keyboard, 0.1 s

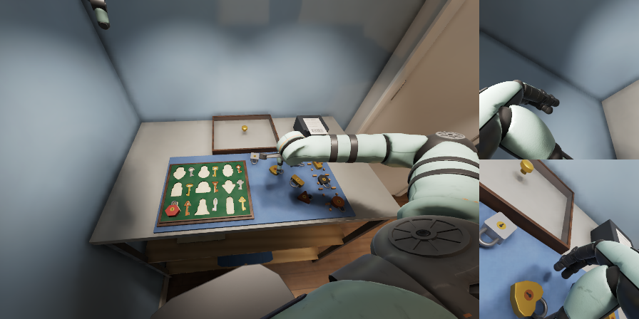R 163 499 419, 0 100 0, 23 0 97, 63, tips 13 1 105, 20 77 106, 5 77 105. L -194 48 320, -18 98 7, 47 15 -87, 81, tips 13 10 103, 18 -89 104, 3 -90 105. Base. Head -22 45. Camera 564, 2 76 66, 100 -3 0

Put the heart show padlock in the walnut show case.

R> a1 f8 x6 thumb 0 4 0 index 0 -3 0 middle 0 -5 0
